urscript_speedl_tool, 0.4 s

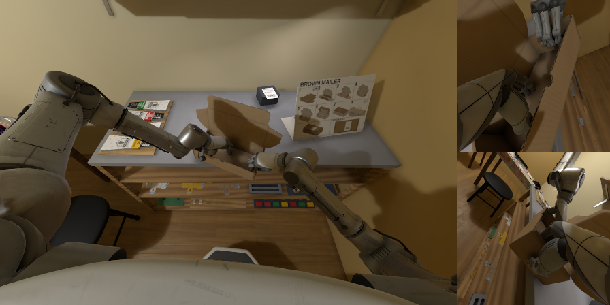R 134 637 389, -8 95 32, -95 -17 27, 9, tips 18 43 131, 24 70 134, 6 68 135, -11 67 131. L -43 652 473, -3 99 11, -90 2 -43, 78, tips 11 -4 134, 25 -99 135, 6 -98 135, -12 -99 131. Base. Head 5 53. Camera 1491, 0 80 60, 100 0 0

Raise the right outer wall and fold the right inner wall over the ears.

speedl(in_tool([0.001, -0.003, -0.006, -0.20, 0.07, 0.00]), a=5) # right
rq_move(255) # right
set_thumb([0.002, 0.009, -0.004]) # right
set_index([0.000, -0.009, -0.002]) # right
set_middle([0.000, -0.008, -0.002]) # right
set_ring([0.000, -0.007, -0.001]) # right
speedl(in_tool([0.000, 0.000, 0.000, 0.00, 0.00, 0.00]), a=5) # left
rq_move(64) # left
set_thumb([0.000, 0.000, 0.000]) # left
set_index([0.000, 0.000, 0.000]) # left
set_middle([0.000, 0.000, 0.000]) # left
set_ring([0.000, 0.000, 0.000]) # left
set_base([0.000, 0.000, 0.000])
set_head([0.00, 0.00])
